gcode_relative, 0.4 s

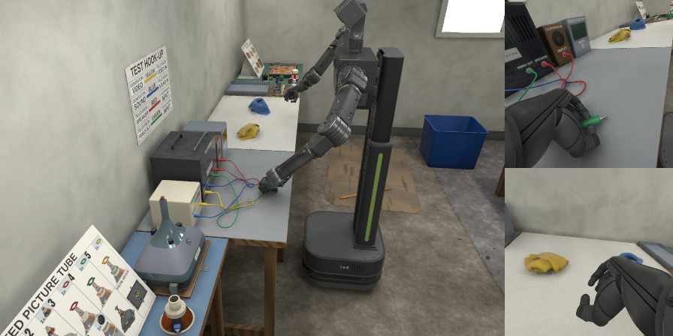R 354 -368 162, 23 41 -88, 87 -49 0, 9, tips 15 24 91, 15 54 92, 6 37 62, -8 33 55, -18 32 51. L 384 358 -2, -25 -39 -89, -84 54 0, 2, tips 15 -28 90, 15 -47 91, 6 -37 54, -8 -34 50, -18 -33 45. Base. Camera 252 1807 911, 13 -87 -48, -99 -14 -1

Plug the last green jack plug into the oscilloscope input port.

T1 G91 G1 X0.4 Y0.1 Z-0.2 A0.0 B0.0 C0.0 S9.1
T2 G91 G1 X1.4 Y-1.8 Z18.7 A0.3 B1.0 C3.3 S0.0
T2 M100 (middle) 0.0 -0.5 -1.0
T2 M100 (ring) 0.1 -0.8 -1.6
T2 M100 (little) -0.4 -1.0 -0.6
